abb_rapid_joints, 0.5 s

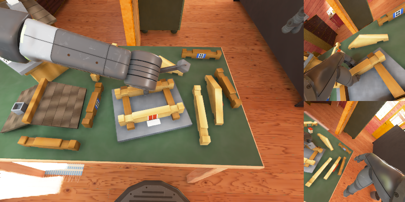R joints 141 68 -82 126 -83 98 -122, 386 -263 296, 0 0 -100, 100 0 0, 96, tips 15 -12 123, 24 105 124, 6 106 125, -10 40 67, -22 39 60. L joints 115 19 -111 114 60 -83 115, 494 36 37, 2 0 -100, -97 -26 -2, 19, tips 15 -29 124, 24 -62 126, 6 -63 125, -10 -43 56, -22 -42 51. Torso joints 170. Base. Camera 162 0 457, 55 2 -83, 2 -100 -1
T_ROB_R: MoveAbsJ [140.7,68.4,-82.4,125.8,-82.7,97.9,-121.9], vmax, fine, tool0;
T_ROB_R: g_MoveTo 96.0;
T_ROB_R: Set_thumb [15.0,-12.3,123.0];
T_ROB_R: Set_index [23.7,105.4,124.3];
T_ROB_R: Set_middle [6.1,106.3,125.3];
T_ROB_R: Set_ring [-10.2,40.5,66.7];
T_ROB_R: Set_little [-21.7,38.8,59.9];
T_ROB_L: MoveAbsJ [115.0,18.8,-110.9,113.6,59.9,-83.3,115.0], vmax, fine, tool0;
T_ROB_L: g_MoveTo 18.8;
T_ROB_L: Set_thumb [15.4,-28.7,124.2];
T_ROB_L: Set_index [23.6,-62.3,125.6];
T_ROB_L: Set_middle [6.0,-62.7,125.2];
T_ROB_L: Set_ring [-10.0,-43.1,56.1];
T_ROB_L: Set_little [-21.9,-41.9,51.0];
Set_torso [170.2];
Set_base [0.0,0.0,0.0];

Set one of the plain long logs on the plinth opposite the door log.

T_ROB_R: Set_thumb [14.9,-12.0,123.1];
T_ROB_R: Set_index [23.1,105.6,124.3];
T_ROB_R: Set_middle [5.9,106.3,125.3];
T_ROB_R: Set_ring [-10.2,40.5,66.0];
T_ROB_R: Set_little [-21.6,38.6,60.1];
T_ROB_L: MoveAbsJ [115.2,19.0,-110.7,113.8,60.1,-83.4,114.8], vmax, fine, tool0;
T_ROB_L: g_MoveTo 23.5;
T_ROB_L: Set_thumb [15.4,-26.0,124.3];
T_ROB_L: Set_index [23.5,-65.2,126.0];
T_ROB_L: Set_middle [6.1,-65.4,125.5];
T_ROB_L: Set_ring [-10.1,-43.3,56.0];
T_ROB_L: Set_little [-21.4,-41.6,51.4];
Set_base [0.0,0.1,0.0];
